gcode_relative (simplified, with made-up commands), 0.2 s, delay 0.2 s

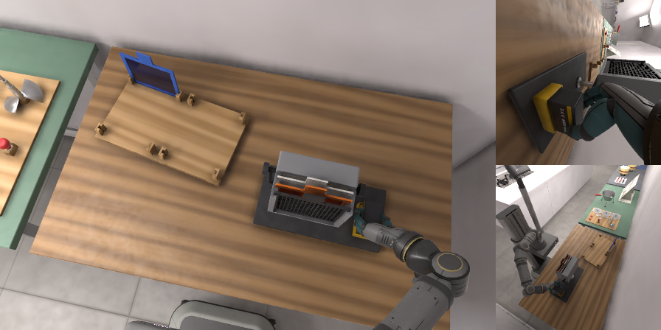R 508 -319 71, 69 -1 -72, 0 100 -1, 35, tips 7 16 103, 18 64 106, 3 64 106. Base. Camera 261 -81 923, 35 7 -94, 20 -98 0

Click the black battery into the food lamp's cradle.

G91 G1 X0.1 Y0.6 Z-5.5 A0.0 B0.0 C0.0 S18.9
M100 (thumb) 4.7 22.1 -12.4
M100 (index) -0.7 -13.9 -5.9
M100 (middle) 0.9 -7.0 -3.4
